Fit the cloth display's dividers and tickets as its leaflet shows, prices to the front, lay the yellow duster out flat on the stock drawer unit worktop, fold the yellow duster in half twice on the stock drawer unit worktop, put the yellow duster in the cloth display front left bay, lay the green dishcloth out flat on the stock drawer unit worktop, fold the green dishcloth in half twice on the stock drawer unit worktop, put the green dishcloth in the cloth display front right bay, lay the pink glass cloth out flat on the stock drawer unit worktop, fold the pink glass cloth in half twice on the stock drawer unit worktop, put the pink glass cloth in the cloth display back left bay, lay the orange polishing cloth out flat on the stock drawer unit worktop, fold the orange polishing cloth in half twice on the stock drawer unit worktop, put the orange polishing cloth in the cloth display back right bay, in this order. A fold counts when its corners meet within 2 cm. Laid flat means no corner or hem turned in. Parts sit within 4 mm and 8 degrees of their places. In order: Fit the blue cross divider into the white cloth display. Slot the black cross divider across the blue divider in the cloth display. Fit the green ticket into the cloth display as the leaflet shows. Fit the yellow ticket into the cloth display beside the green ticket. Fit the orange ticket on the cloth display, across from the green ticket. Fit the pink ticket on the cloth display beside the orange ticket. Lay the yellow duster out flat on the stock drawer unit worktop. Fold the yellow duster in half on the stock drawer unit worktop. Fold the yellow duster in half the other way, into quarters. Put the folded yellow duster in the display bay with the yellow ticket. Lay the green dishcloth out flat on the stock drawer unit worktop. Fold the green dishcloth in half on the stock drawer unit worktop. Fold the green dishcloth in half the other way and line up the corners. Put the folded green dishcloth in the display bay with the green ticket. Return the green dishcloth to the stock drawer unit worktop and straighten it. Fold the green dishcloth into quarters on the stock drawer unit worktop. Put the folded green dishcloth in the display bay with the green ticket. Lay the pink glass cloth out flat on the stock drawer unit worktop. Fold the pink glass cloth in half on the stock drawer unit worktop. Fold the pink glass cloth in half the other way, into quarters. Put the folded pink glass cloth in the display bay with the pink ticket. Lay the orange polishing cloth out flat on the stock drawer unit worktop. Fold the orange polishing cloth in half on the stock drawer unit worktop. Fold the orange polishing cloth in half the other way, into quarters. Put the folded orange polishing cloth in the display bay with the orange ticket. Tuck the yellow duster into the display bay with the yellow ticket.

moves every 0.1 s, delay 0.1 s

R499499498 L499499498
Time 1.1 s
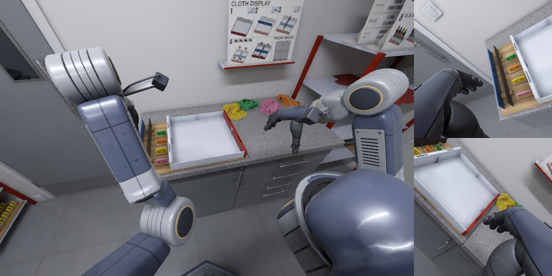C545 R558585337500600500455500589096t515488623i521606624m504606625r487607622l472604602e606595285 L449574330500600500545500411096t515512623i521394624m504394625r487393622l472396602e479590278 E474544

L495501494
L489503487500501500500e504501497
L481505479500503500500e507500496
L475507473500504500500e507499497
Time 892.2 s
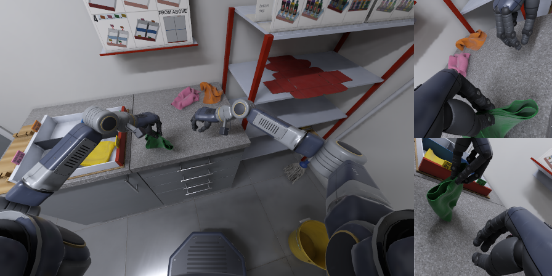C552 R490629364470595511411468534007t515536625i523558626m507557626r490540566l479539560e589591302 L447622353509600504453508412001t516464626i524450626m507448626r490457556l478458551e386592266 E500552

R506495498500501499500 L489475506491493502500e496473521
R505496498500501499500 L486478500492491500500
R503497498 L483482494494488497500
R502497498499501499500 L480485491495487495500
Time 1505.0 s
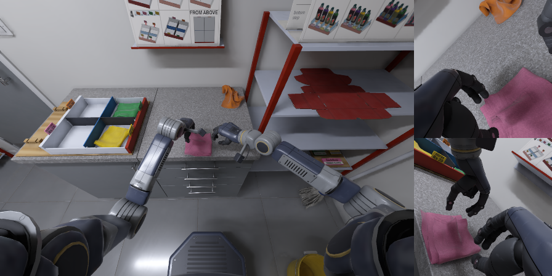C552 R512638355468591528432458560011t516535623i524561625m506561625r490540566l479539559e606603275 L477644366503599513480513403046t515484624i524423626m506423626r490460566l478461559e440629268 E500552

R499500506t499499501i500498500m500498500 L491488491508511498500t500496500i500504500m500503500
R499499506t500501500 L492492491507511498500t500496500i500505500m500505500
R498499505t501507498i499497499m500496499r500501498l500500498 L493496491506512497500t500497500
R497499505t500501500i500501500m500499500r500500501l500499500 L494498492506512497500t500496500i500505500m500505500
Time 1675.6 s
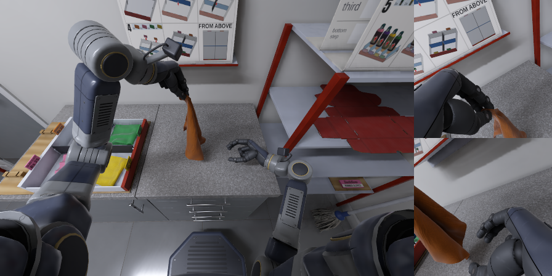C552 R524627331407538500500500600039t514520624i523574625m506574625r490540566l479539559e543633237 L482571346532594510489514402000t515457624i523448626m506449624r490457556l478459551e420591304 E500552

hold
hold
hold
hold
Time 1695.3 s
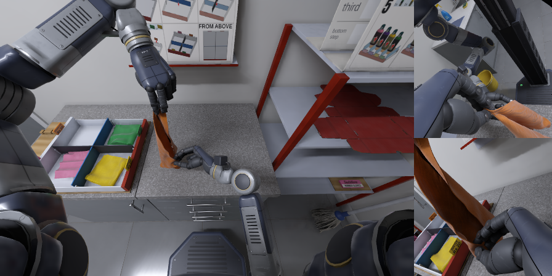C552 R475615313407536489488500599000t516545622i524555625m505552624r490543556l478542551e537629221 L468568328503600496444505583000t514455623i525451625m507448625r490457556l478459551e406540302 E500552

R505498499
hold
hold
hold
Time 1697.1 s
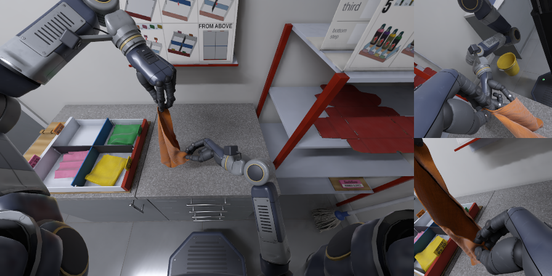C552 R485612318413548490488498599000t516546622i524555625m505552624r490543556l478542551e549633234 L470569332505600493413508550000t515456623i525450625m507449625r490457556l478459551e399543296 E500552

R510497504502500497500 L503500503499485500500e493506495
R510498504501500497500 L502500503499486499500e494510497
R510497504501500496500 L502501504499486499500e493508496
R511496505501501496500e522499516 L502502504499485499500e492503493
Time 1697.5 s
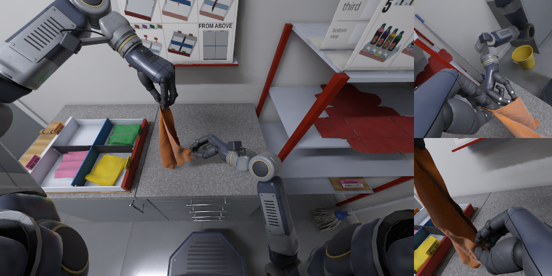C552 R489611320415552491488497599000t516546622i524555625m505552624r490543556l478542551e555634239 L470569333507600493406509532000t515456623i525450625m507449625r490457556l478459551e396545295 E500552

R512496505502501496500 L501502503499485499500
R512496505502500495500 L501503502499486499500
R513495505502500495500i498491497 L502503503500486499500
R513496506501501495500 L501504504499485499500e493505493
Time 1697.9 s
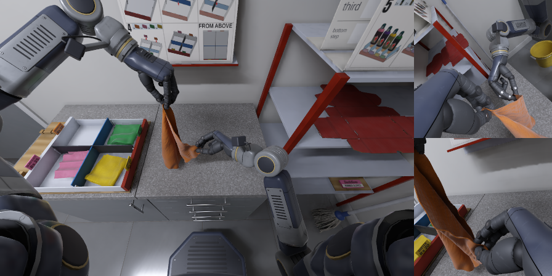C552 R495610323419559493488495599000t516546622i524556625m505552624r490543556l478542551e566633247 L471570336510599493401511507000t515456623i525449625m507449625r490457556l478459551e392546290 E500552

R512496506501501495500m500495497 L501503503499485499500e494510495
R511495506502501495500 L501503503500486499500
R512495506502501495500 L501503504500486499500
R512496506502500495500 L500503504499485499500
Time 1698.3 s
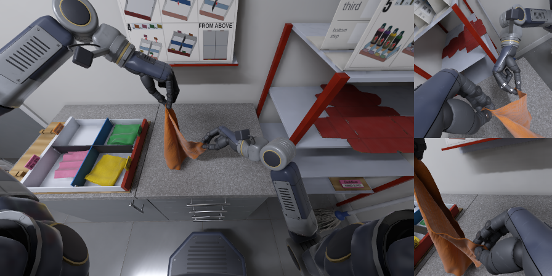C552 R500608326424565496489494599000t516545622i524555625m505552623r490543556l478542551e573631254 L471572338513599495402512485000t515456623i525449625m507449625r490457556l478459551e388548286 E500552

R512496506502500495500 L501503503499485499500
R513496506501501495500 L501503503499486499500
R513496505501501495500 L501503503500486499500
R512496505502501495500 L501503503500486499500e495504494
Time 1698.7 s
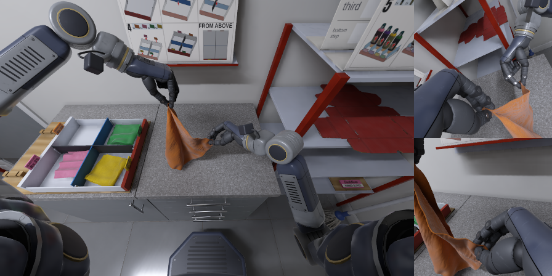C552 R505607330429571498489493599000t516545622i524555625m505552623r490543556l478542551e579628260 L472574340515599496408513464000t516456623i525449626m507450625r490457556l478459551e386547282 E500552

R512495506502501494500e515490513 L501503502500486499500e496504495
R512493506502501493500m500495498 L501504501500485499500
R511492506502501492500 L502505501501485500500e496498493
R511491506503501490500 L502505500502486500500e497501495
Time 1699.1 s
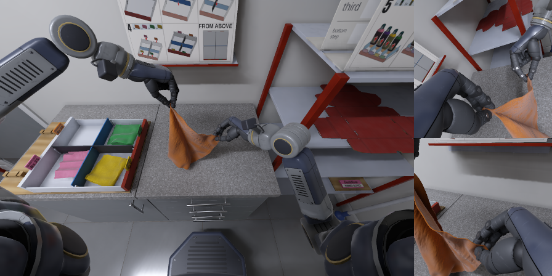C552 R511605333436577501490491599000t516545622i524555625m505552623r490543556l478542551e585623267 L472576342517599500418514444000t516456623i525449626m507450624r490457556l478459551e384548279 E500552

R511490506503502490500t501512495 L502504500502486500500e498498495
R511490506503502491500 L501505500501485500500e499497497
R511491506503502491500 L501505500501485500500e499500499
R512492506503502490500 L502505500502486500500e500503501
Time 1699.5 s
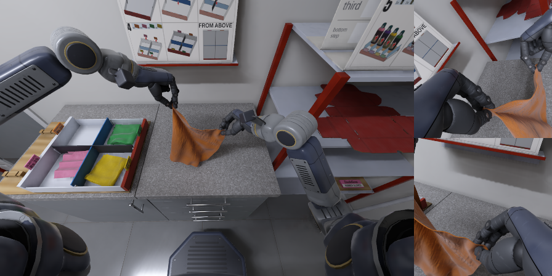C552 R516601336448585506491488599000t516546622i524555625m506552624r490543556l478542551e590616275 L472578343517598505433515428000t516456623i525449626m507450624r490457556l478459551e383547277 E500552

R511492506502502490500 L502505500502486500500e501503503
R511491506502501490500 L502504500501485500500e503498504
R511490506503501490500 L502505500501485500500e504497506
R510489504503502489500m500494497 L502507499502486501500t501483493e505502509
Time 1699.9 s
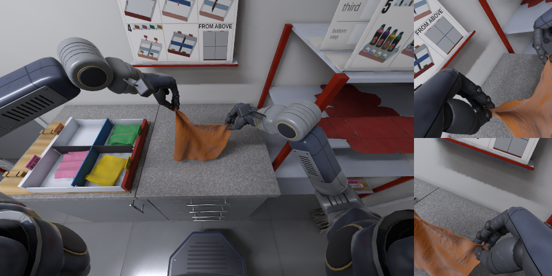C552 R521598340462592510491485599000t516546622i524555625m506552624r490543556l478542551e594608283 L473580343515598511450517415000t516455623i525448626m507450624r490457556l478459551e384547279 E500552

R508487503503503488500 L502507498502486502500e507505513
R507487503503503487500 L502508498502485502500e509507516
R507486503503503487500 L502507498502485502500e511501516
R508486503503503487500 L502507498502486503500e512493515
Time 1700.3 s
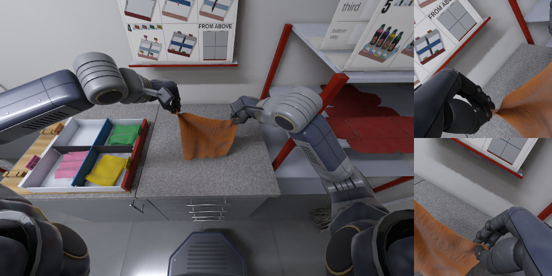C552 R526593342480597516492482598000t517546622i524555625m506552623r490543556l478542551e595598292 L474584344510598517469519407000t516455623i525448626m507450624r490457556l478459551e387549285 E500552

R508486503503503488500 L502507498502487503500e513490515
R507489502502503491500 L502506498502489502500e512492513
R505493501501502493500 L501504499501492501500
R502496500
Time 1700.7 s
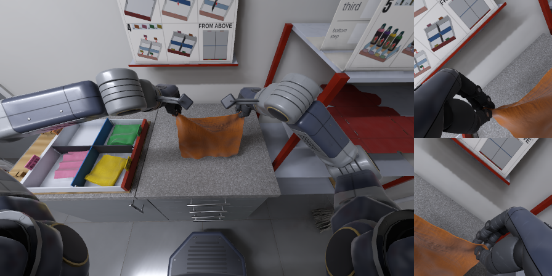C552 R529587344496598520494480598000t517546622i524556625m506552623r490543556l478542551e595589299 L474587343503598520486521403000t517455623i525448626m507450624r490457556l478459551e391546290 E500552

L500500499
hold
hold
hold
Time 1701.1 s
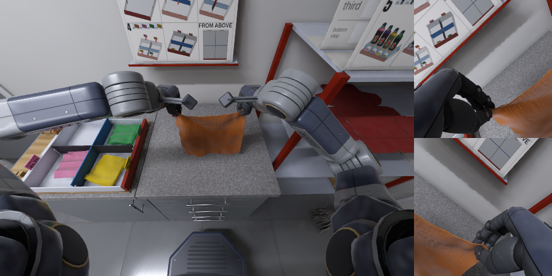C552 R530587344498598520493480598000t517546622i524556625m506552623r490543556l478542551e595588299 L474587343503598520488520403000t517455623i525448626m507450624r490457556l478459551e392545290 E500552

hold
hold
hold
hold
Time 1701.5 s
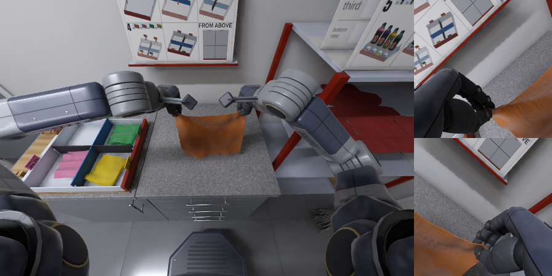C552 R530587344498598520493480598000t517546622i524556625m506552623r490543556l478542551e595588299 L474587343503598520488520403000t517455623i525448626m507450624r490457556l478459551e392545290 E500552

hold
hold
hold
hold
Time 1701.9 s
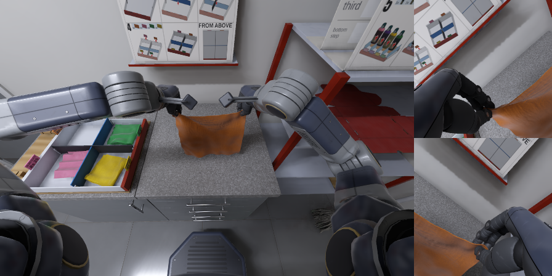C552 R530587344498598520493480598000t517546622i524556625m506552623r490543556l478542551e595588299 L474587343503598520488520403000t517455623i525448626m507450624r490457556l478459551e392545290 E500552

hold
hold
hold
hold
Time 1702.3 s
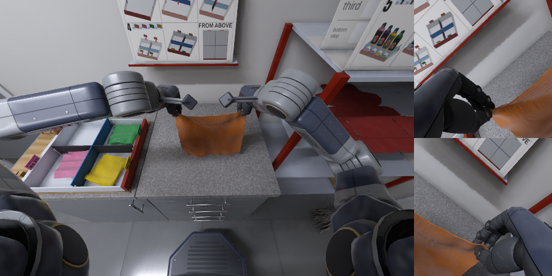C552 R530587344498598520493480598000t517546622i524556625m506552623r490543556l478542551e595588299 L474587343503598520488520403000t517455623i525448626m507450624r490457556l478459551e392545290 E500552

hold
hold
hold
hold
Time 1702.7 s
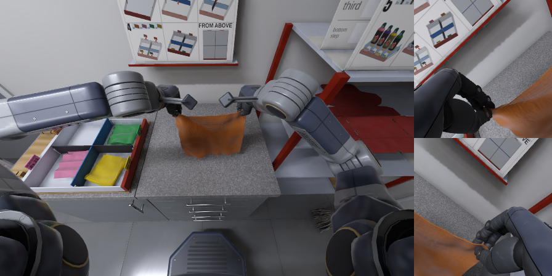C552 R530587344498598520493480598000t517546622i524556625m506552623r490543556l478542551e595588299 L474587343503598520488520403000t517455623i525448626m507450624r490457556l478459551e392545290 E500552

hold
hold
hold
hold
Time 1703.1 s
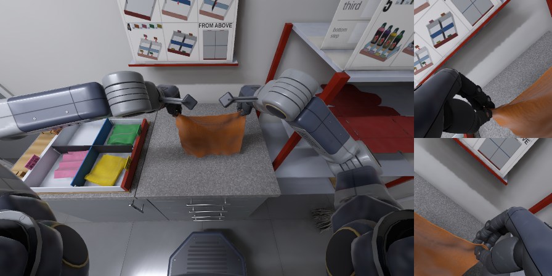C552 R530587344498598520493480598000t517546622i524556625m506552623r490543556l478542551e595588299 L474587343503598520488520403000t517455623i525448626m507450624r490457556l478459551e392545290 E500552

hold
hold
hold
hold
